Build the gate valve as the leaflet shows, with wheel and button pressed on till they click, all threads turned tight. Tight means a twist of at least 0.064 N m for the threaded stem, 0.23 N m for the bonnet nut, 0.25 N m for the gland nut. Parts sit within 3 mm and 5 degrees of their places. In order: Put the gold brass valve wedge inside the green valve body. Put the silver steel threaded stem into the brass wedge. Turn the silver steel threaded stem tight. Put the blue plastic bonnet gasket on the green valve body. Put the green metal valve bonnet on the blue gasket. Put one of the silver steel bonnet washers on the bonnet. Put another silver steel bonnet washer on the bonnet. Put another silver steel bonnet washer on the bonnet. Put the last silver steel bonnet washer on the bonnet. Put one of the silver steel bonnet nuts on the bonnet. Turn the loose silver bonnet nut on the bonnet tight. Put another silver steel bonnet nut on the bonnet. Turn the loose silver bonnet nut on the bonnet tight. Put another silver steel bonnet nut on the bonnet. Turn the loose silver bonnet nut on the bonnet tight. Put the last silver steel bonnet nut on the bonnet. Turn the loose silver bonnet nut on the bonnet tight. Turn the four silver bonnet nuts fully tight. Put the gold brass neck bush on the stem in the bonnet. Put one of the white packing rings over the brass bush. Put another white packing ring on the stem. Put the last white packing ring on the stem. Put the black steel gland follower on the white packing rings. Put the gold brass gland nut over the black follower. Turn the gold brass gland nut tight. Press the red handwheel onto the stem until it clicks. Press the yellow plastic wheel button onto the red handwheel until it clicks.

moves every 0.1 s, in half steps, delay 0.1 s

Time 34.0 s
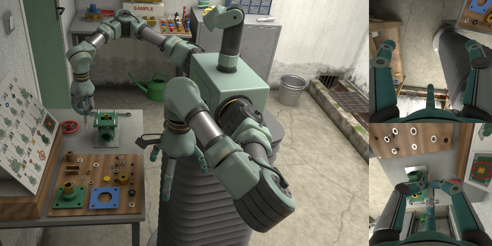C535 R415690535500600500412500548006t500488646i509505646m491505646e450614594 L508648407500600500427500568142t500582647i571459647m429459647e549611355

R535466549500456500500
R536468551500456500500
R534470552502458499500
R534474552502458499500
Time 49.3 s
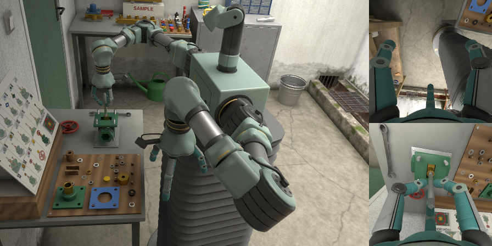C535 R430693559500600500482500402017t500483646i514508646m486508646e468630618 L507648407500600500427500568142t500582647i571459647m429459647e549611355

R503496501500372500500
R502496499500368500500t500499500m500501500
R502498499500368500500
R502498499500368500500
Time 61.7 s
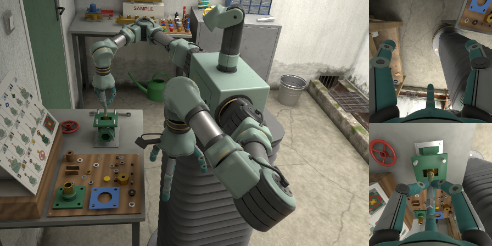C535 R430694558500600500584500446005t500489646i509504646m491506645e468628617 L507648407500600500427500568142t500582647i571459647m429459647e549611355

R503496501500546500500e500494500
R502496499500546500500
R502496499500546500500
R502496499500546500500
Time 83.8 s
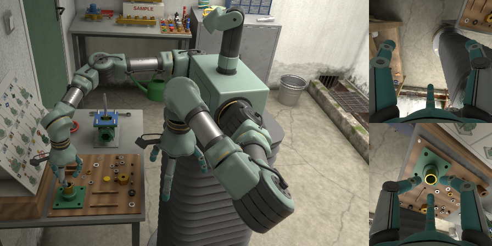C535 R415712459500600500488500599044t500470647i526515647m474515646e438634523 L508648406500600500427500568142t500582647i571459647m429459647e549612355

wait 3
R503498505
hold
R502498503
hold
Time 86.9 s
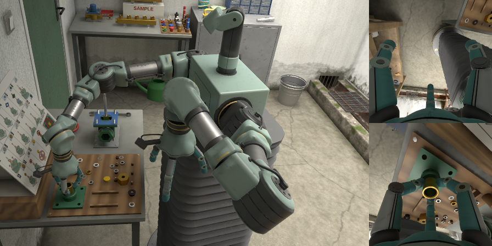C535 R415725460500600500488500599026t500479646i518511646m482511646e439642522 L507648406500600500427500568142t500582647i571459647m429459647e549612355

R501442502
R501446502
R504460502
Rt500523488i473481481m529485481
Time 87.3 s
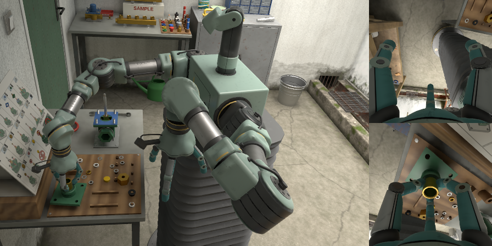C535 R415719460500600500488500599025t500480646i517512646m481510646e438638523 L507648406500600500427500568142t500582647i571459647m429459647e549612355

hold
hold
R506470531
R512446562500498500500
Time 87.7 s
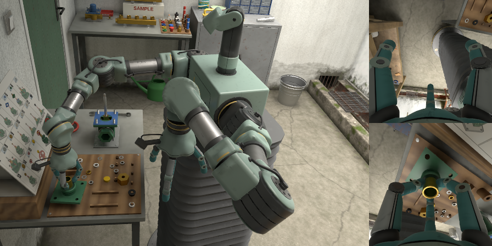C535 R415718460500600500488500599025t500480646i517511646m482510646e438636524 L507648406500600500427500568142t500582647i571459647m429459647e549612355

R515424592500496500500
R519416607
R521412610500496500500
R521412610500496500500
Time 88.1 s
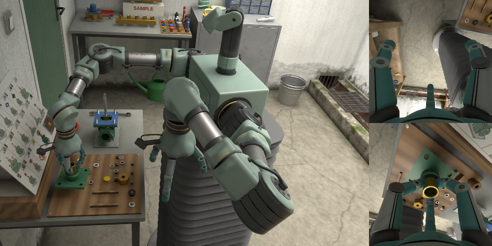C535 R417706475500600500486500599025t500480646i518510646m482510646e435626544 L507648406500600500427500568142t500582647i571459647m429459647e549612355

R520412608
R520412608499496498500
R520412608
R521412610500496500500
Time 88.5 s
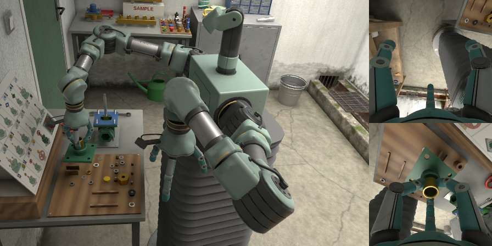C535 R420692494500600499483500599025t500480646i518510646m482510646e439615564 L507648406500600500427500568142t500582647i571459647m429459647e549612355

R521412610502496499500
R521412610502496499500i473482481m530485481
R520412608
R520414608500496500500
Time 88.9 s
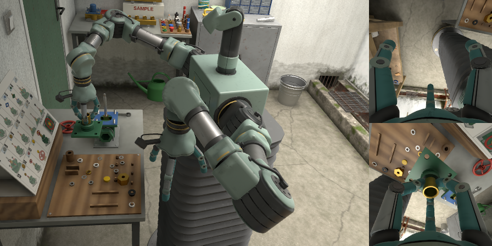C535 R423678514500600500481500598025t500480646i518510646m482510646e447607583 L507648407500600500427500568142t500582647i571459647m429459647e549612355

R521416610
R520422613502496499500
R521432619502496499500
R522446621
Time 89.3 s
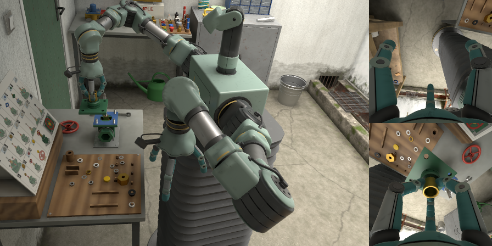C535 R426664534500600499479501598025t500480646i518509646m482511646e459603600 L507648407500600500427500568142t500582647i571459647m429459647e549612355

R522466616500496500500
R521488606
R516512576
R510528547
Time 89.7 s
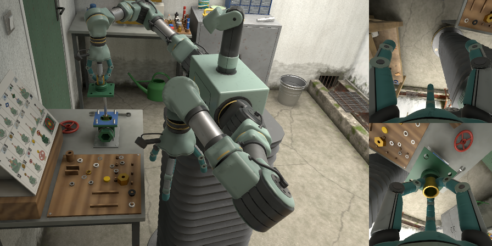C535 R430660554500600499477501597025t500480646i518509646m483511646e470608614 L507648407500600500427500568142t500582647i571459647m429459647e549612355

R505522520
R503508505
hold
Ri471483480m528484480
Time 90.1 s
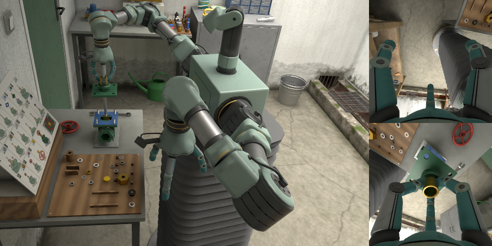C535 R430665559500600499477501597025t500480646i518509646m483511646e472610616 L507648407500600500427500568142t500582647i571459647m429459647e549612355

hold
hold
hold
R502490496
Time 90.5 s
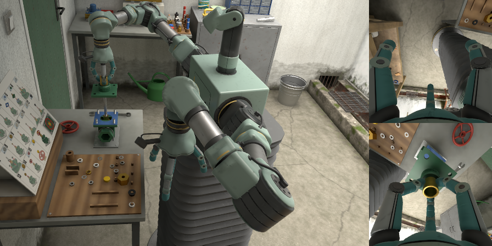C535 R430665559500600499477501597025t500480646i518510646m483510646e472610616 L507648407500600500427500568142t500582647i571459647m429459647e549612355

R503490494
hold
R505490497500498500500
hold
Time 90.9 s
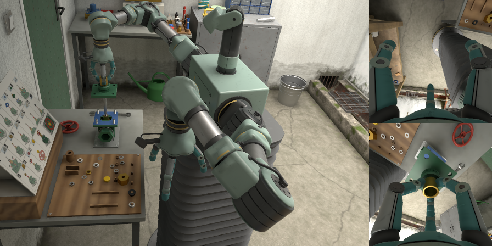C535 R430665558500600500477501597025t500480646i518510646m483510646e471610616 L507648407500600500427500568142t500582647i571459647m429459647e549612355

hold
hold
R502492499501502502500
R503492501501504502500
R503496501
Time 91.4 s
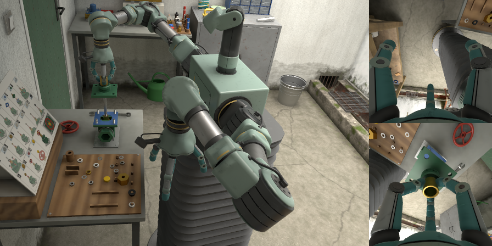C535 R430665558500600500476500597025t500480646i518510646m482510646e471610616 L507648407500600500427500568142t500582647i571459647m429459647e549612355

R504500500500504500500
R504502500
R504504500
R504504500
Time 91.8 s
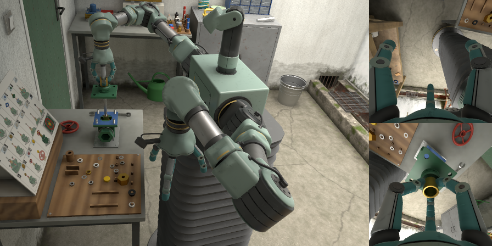C535 R430667559500600500478500598025t500480646i518510646m482510646e471611616 L507648407500600500427500568142t500582647i571459647m429459647e549612355

R503504498
R503504498
R503504498i471484480m528483480
R503504498
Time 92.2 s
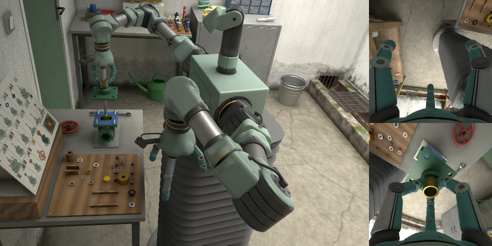C535 R430669559500600500478500598025t500480646i518510646m482510646e471612616 L507648407500600500427500568142t500582647i571459647m429459647e549612355

R504504500
R503504501
R503504501
R503504498
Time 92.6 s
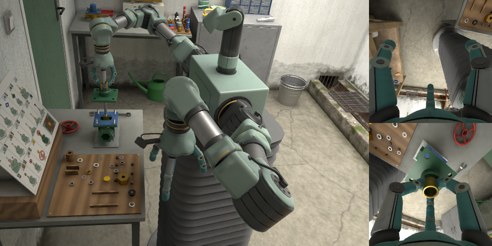C535 R430672559500600500479500598025t500480646i518510646m482510646e471614617 L507648407500600500427500568142t500582647i571459647m429459647e549612355

R503504498
R503504498
R503504498
R503504498
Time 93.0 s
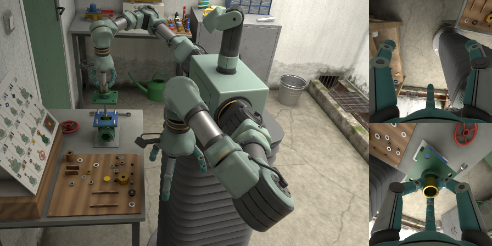C535 R430674559500600500478500598025t500480646i518510646m482510646e471615617 L507648407500600500427500568142t500582647i571459647m429459647e549612355

R503504498
R504504500
R504504500
R504504500
